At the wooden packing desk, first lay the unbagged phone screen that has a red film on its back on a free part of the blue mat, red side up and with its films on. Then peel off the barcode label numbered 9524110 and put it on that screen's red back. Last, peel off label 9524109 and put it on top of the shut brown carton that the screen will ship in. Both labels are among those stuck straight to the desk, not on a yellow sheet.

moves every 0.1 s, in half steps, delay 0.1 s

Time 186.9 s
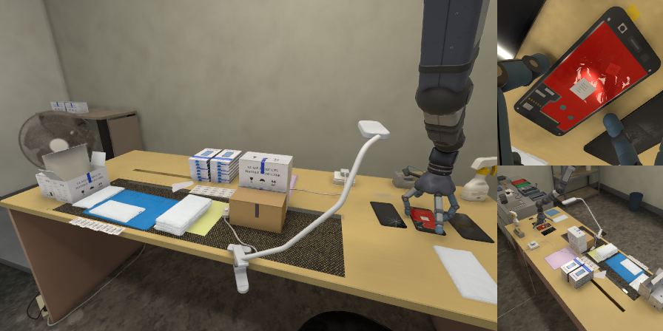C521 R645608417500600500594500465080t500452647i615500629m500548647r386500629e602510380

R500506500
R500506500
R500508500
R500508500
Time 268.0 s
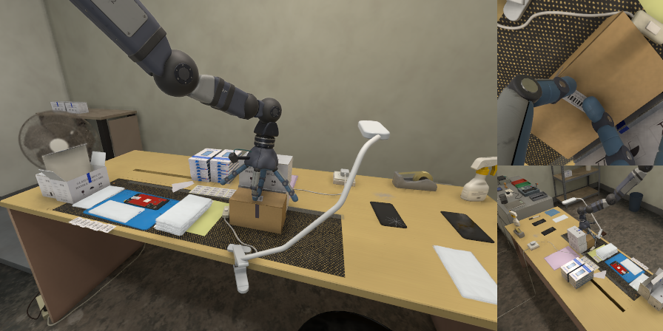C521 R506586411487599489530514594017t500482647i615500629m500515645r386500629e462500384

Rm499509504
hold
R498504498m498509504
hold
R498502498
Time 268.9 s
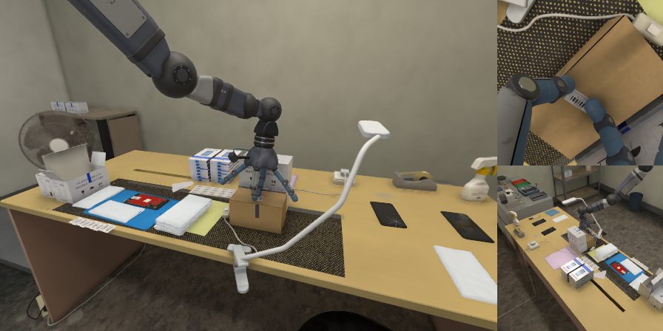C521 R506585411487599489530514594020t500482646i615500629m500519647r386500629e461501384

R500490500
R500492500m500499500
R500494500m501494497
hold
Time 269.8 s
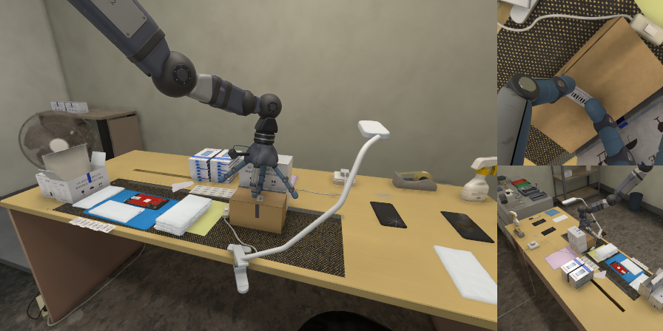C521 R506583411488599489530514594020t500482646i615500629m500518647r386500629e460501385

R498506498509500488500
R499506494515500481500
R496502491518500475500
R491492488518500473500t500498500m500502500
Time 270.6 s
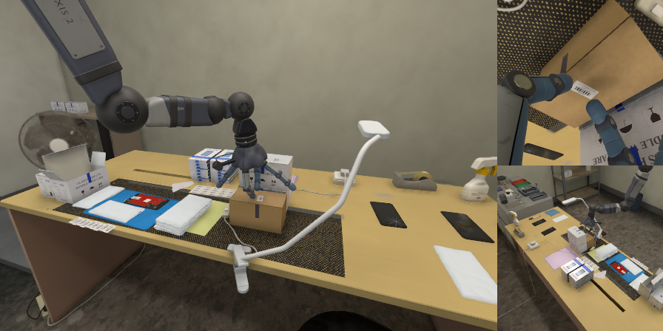C521 R503579408521597512529482594031t500476646i615500629m500523647r386500629e432519362

R469448485517500477500t500490500m500511500
R472454487515498481500
R479466493511498488500
R486478497506500493500m500502500
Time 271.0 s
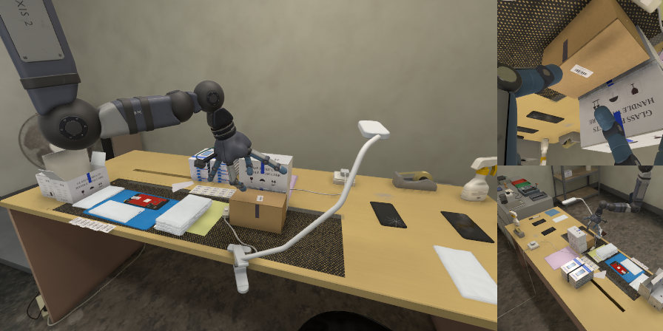C521 R497568405536590523525467591054t500465646i615500629m500535647r386500629e419521353

R496488499503500497500
hold
hold
hold
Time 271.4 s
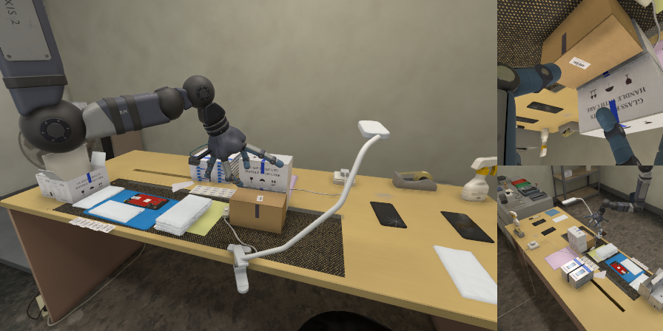C521 R496565404538589525524465590056t500464646i615500629m500536647r386500629e418521352

hold
hold
hold
hold
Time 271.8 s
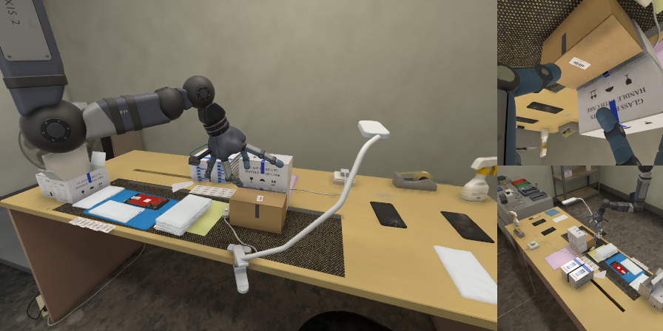C521 R496566404538589525524465590056t500464646i615500629m500536647r386500629e418521352

hold
hold
hold
hold
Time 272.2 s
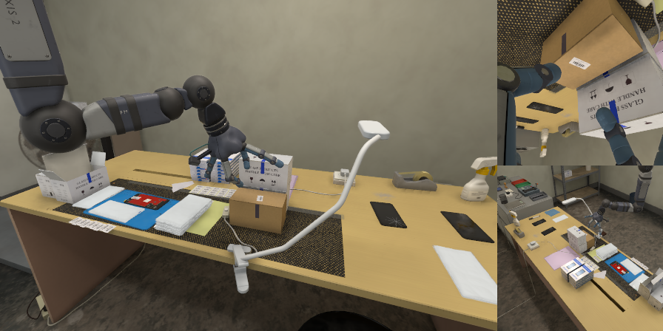C521 R496566404538589525524465590056t500464646i615500629m500536647r386500629e418521352

done
